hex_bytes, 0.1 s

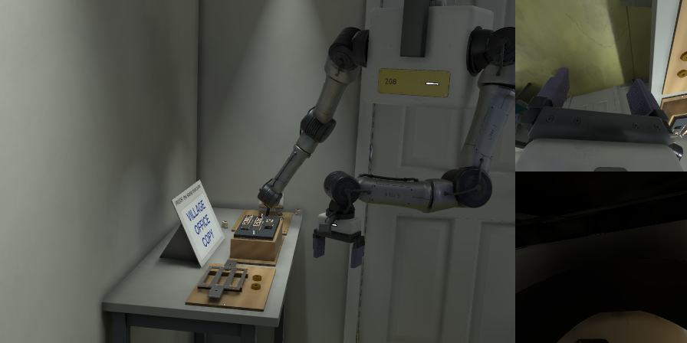R 81 583 2279, 10 41 91, -99 0 10, 32. L 212 474 1352, 0 100 0, -79 0 62, 94. Base. Camera 612, 1 19 98, 100 -3 0

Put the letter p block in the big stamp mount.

800800800800800800A8E800800800800800800000800800800
